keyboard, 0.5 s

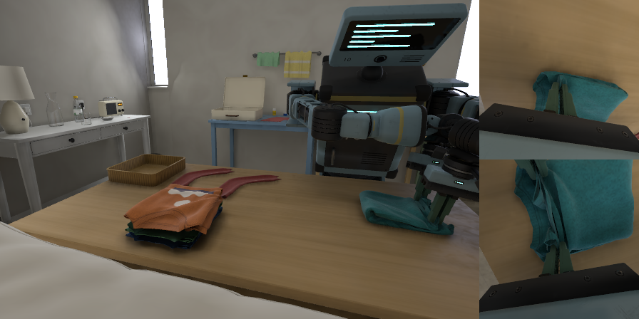R 520 317 723, -23 97 -11, -92 -18 34, 5. L 479 317 599, -14 98 11, -93 -17 32, 5. Base. Camera 354, 0 27 96, 100 0 0

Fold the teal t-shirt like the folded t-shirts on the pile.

R> d7 w3 l2 x5 L> d8 l1 x5
